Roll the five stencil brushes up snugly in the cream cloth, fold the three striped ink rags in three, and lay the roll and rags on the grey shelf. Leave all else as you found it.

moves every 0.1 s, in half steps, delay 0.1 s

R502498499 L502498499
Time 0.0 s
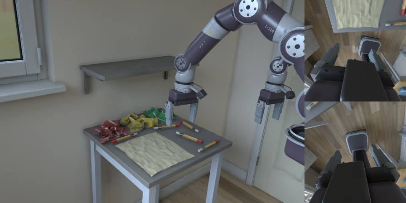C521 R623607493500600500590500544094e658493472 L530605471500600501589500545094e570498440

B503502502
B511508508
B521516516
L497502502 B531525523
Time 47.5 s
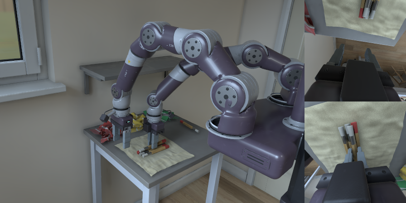C521 R506652507499600500438500578016e555547495 L473638485500600500562500422066e505523459

hold
hold
hold
hold
R503498500500500500510
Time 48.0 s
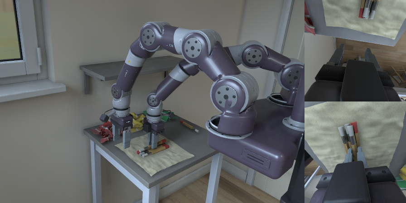C521 R506652507500600500438500578016e555547495 L473638485500600500562500422066e505523459

R503498500500500500506
hold
hold
hold
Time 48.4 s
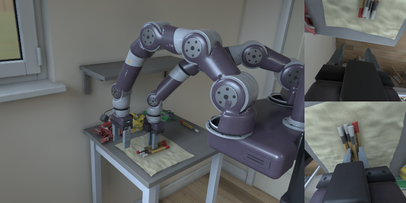C521 R506652507500600500438500578022e555547495 L473638485500600500562500422066e505523459

hold
hold
hold
hold
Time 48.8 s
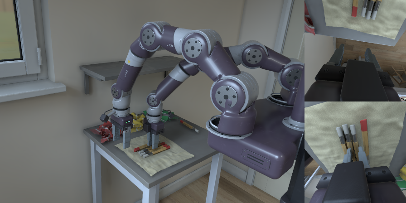C521 R506652507500600500438500578022e555547495 L473638485500600500562500422066e505523459

hold
R504484501
R507472504
R512470508
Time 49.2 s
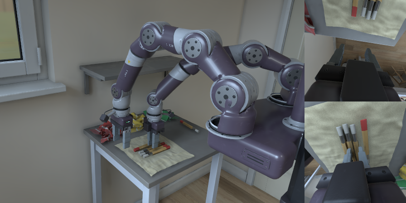C521 R506649508500600500438500578022e556544495 L472638485500600500562500422066e505523459

R516478512500502500500
R523484520500508500500
R527488526500514500503
R532492533500520500500
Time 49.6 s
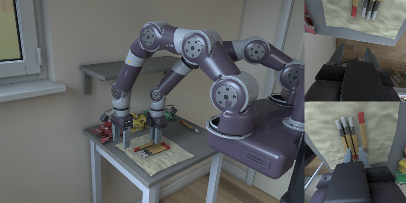C521 R510646512499600500442500581023e558539498 L473638485500600500562500422066e505523459

R537492540498524499500
R540494543500530500500
R542494547500532500500
R545496549501536498500
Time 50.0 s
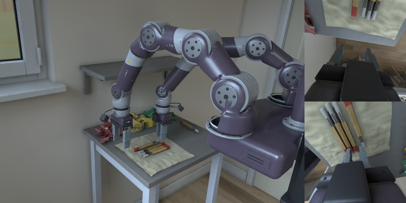C521 R518645521499600500460500591025e561535504 L473638485500600500562500422066e505523459

R543496551501538498503
R543496551500538500500
R542496550500536500500
R540498548501536498500
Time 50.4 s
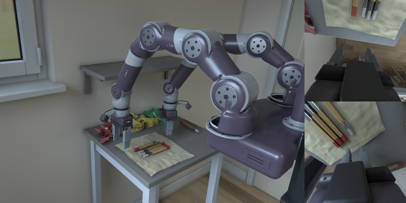C521 R526644531499600500486500599028e566533511 L473638485500600500562500422066e505523459

R540498545501536498500
R537498543500534500500
R534498540500530500503
R533498539500530500500
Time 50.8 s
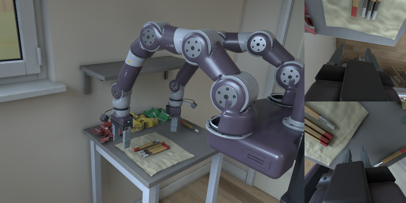C521 R534644541500600499510501599030e570532517 L473638485500600500562500422066e505523459

R532500536500528500500
R532500536501528498500
R532502536501528498500
R529502536500530500500
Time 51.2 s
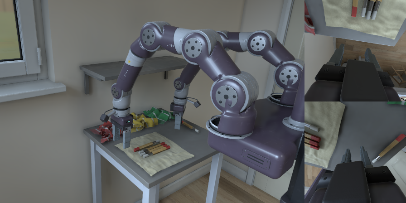C521 R540645548500600500531500595031e573532522 L473638485500600500562500422066e505523459

R529504536500530500500
R531504535500528500500
R531504535503528500503
R529504533503528500500
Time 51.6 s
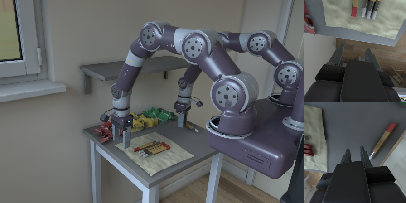C521 R546646556500600500550500586032e577534527 L473638485500600500562500422066e505523459

R528506532500528500500
R528506532500530500500
R526506534500530500500
R526506534500528500500
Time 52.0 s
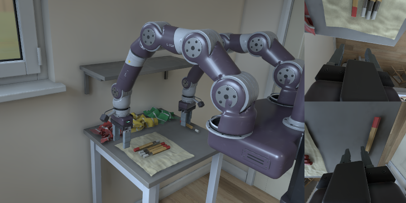C521 R551648563500600500568500574034e581536531 L473638485500600500562500422066e505523459

R526508531500528500500
R523508528501526498500
R522508527501524498500
R517506520500520500500
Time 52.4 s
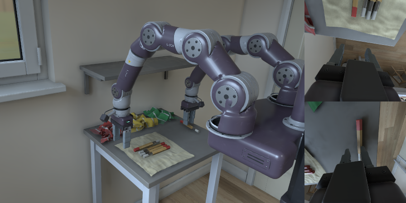C521 R556650569500600499580500560034e584539535 L473638485500600500562500422066e505523459

R511502512502514501500
R506500505
hold
hold
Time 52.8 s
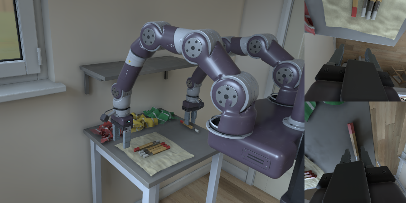C521 R558650571500600500584500555034e585539536 L473638485500600500562500422066e505523459

hold
hold
hold
R500498497
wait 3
R501502498
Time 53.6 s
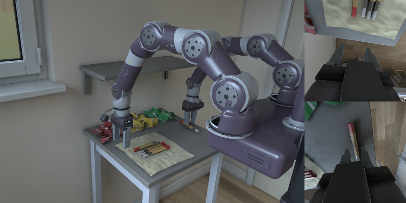C521 R557650571500600500584500555034e585539536 L473638485500600500562500422066e505523459

R501506498500500500497
R502512501
R500516503500502500500
R502518501
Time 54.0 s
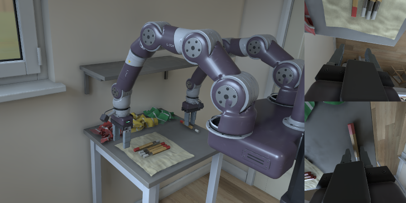C521 R557653572500600500584500554031e584542536 L473638485500600500562500422066e505523459

R500518500500502500497
R500514500
R500510500
R502504501
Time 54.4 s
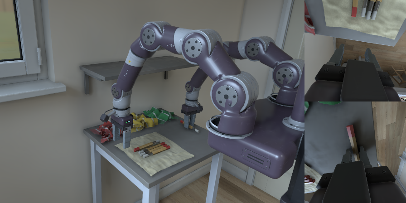C521 R557656572500600500584500554028e584545537 L473638486500600500562500422066e505523459

hold
hold
hold
R501498498500500500494
hold
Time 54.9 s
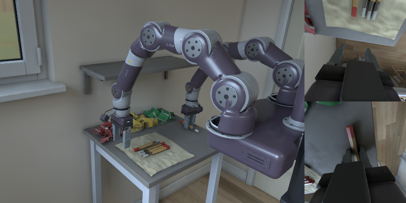C521 R557657572500600500584500554028e584545537 L473638485500600500562500422066e505523459

hold
R501498498502500501494
hold
R501498498500500500494
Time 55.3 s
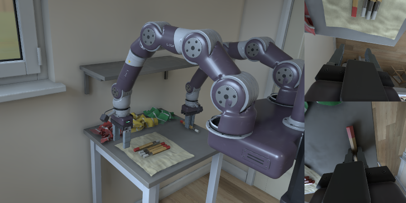C521 R557657572500600500584500554017e584545537 L473638486500600500562500422066e505523459

hold
R501498498
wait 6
R501486496
R501474496
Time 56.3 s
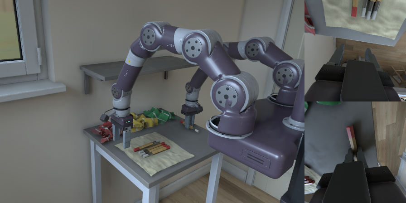C521 R557657572500600500584500554016e584545537 L473638486500600500562500422066e505523459

R499464492
R499464486
R494472482500496500500
R494482476500490500500
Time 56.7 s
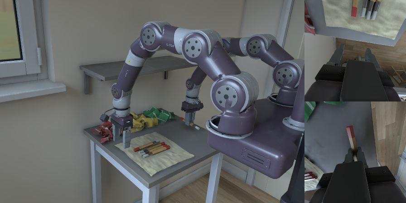C521 R557650570500600500584500554016e584538535 L473638485500600500562500422066e505523459

R492488469500484500500
R488488465500480500500
R484488460500476500500
R484490457498474499500
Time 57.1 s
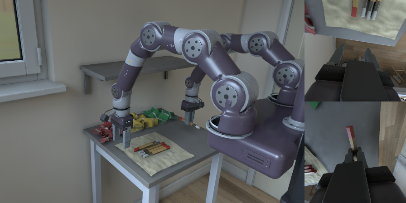C521 R554647564500600501577500564016e582534531 L473638486500600500562500422066e505523459

R484492454498470499500
R481492452499466502500
R479494450499464502500
R479494448500462500500
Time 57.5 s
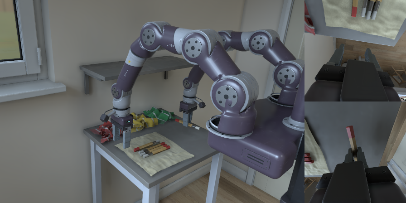C521 R550646554500600500561500579016e578531526 L473638485500600500562500422066e505523459

R476494448500460500500
R476496445499460502500
R476496445499462502500
R478496446500462500500
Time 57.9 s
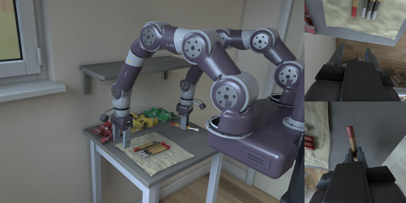C521 R545646543500600500536500593016e574529519 L473638485500600500562500422066e505523459

R477496451500462500500
R475498452500464500500
R477498451499466502500
R478498452499468502500
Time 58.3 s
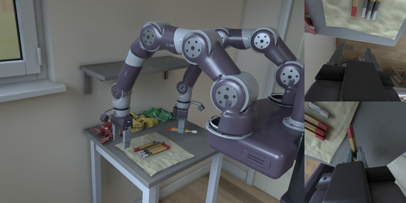C521 R540645533500600501510499600016e570528512 L473638485500600500562500422066e505523459

R478500452500466500500
R477500451500464500500
R476502448497462500500
R476502448497462500500
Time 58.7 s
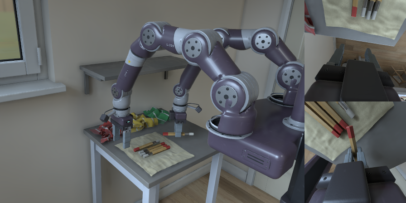C521 R534645523500600501485499599016e567529506 L473638485500600500562500422066e505523459

R475502449500462500500
R474502448500462500500
R474504448499464502500
R474506451499466502500
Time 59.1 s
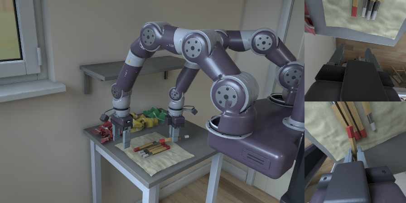C521 R529646512501600500458500591016e563530499 L473638485500600500562500422066e505523459

R471508454499472502500
R468508454499476502500
R469508457500482500500
R466510463502488501500
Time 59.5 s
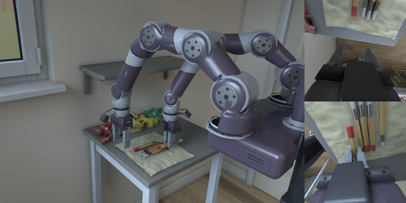C521 R522648502500600500441500581016e559534492 L473638485500600500562500422066e505523459

R467520468
R471528475499498502500
R483528486
R497522495
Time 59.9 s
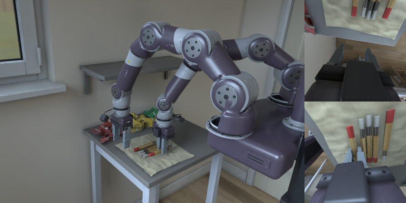C521 R515653496501600500438500578016e556541489 L473638485500600500562500422066e505523459

R503512500
hold
hold
hold
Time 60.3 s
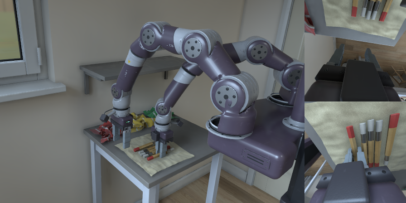C521 R515656496500600500438500578016e556543489 L473638485500600500562500422066e505523459

hold
hold
R504498501
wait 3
R504496495
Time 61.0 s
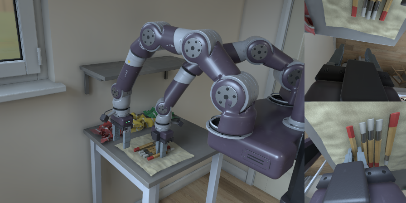C521 R515656496500600500438500578016e556543489 L473638485500600500562500422066e505523459

R508494494
R512492489
R514490483
R517492480
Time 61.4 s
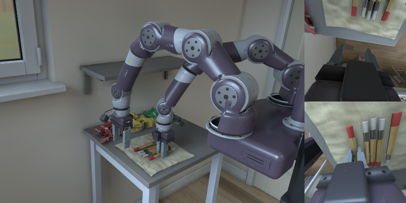C521 R516655494500600500438500578016e557541488 L473638485500600500562500422066e505523459

R520498480
R519500482
R516502482
R512504486
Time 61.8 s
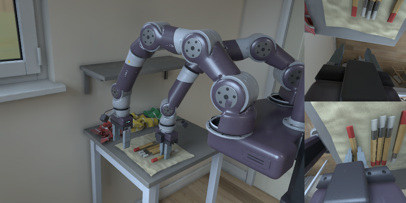C521 R520655490500600500438500578016e557539486 L473638485500600500562500422066e505523459

R507506492
R504504498
hold
R503498500
